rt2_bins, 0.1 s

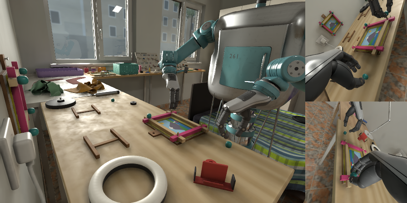R 453 -122 57, 0 0 -100, 60 80 0, 9, tips 15 35 124, 24 59 125, 6 59 125. L 465 149 50, 0 0 -100, -85 53 0, 28, tips 15 -26 124, 24 -68 125, 6 -69 125. Base. Camera 923 337 275, -59 -75 -30, -79 61 4

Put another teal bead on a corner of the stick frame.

0 129 127 127 128 128 128 255 128 128 128 128 128 128 128 128 128 128 128 128 128 128 128 181 128 128 128 128 128 128 128 128 128 128 128 128
